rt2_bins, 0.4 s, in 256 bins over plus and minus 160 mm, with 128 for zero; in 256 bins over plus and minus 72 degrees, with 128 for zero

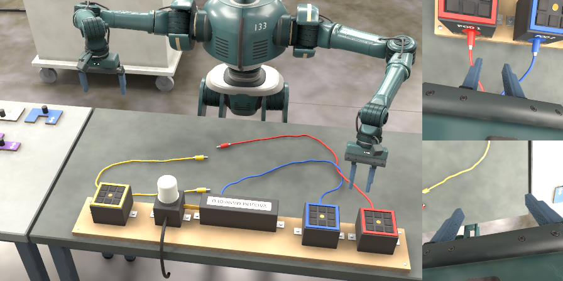R 388 -401 255, 0 0 -100, 0 -100 0, 110. L 570 386 106, 44 -7 -89, -13 -99 1, 36. Base. Camera 1657 130 1185, -75 -12 -65, -14 99 -2

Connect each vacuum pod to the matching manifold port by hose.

0 128 128 128 128 128 128 0 83 57 123 129 127 104 171 128 128 128
